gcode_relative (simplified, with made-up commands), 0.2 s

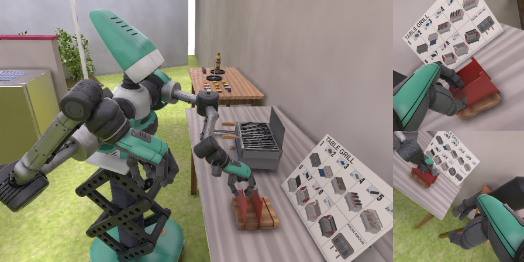R 345 -458 365, 0 0 -100, 91 42 0, 32, tips 15 23 124, 24 71 126, 6 71 125, -10 41 66, -21 40 60. L 532 -151 122, 14 5 -99, -94 -32 -15, 19, tips 15 -30 124, 23 -64 125, 6 -64 125, -10 -40 66, -21 -39 59. Base. Camera 543 -854 709, -22 86 -45, 97 26 2

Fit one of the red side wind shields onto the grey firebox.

T2 G91 G1 X0.0 Y0.0 Z0.0 A0.0 B0.0 C0.0 S10.9
T2 M100 (thumb) 0.0 -1.9 0.0
T2 M100 (index) 0.0 2.0 0.0
T2 M100 (middle) 0.0 3.4 0.0
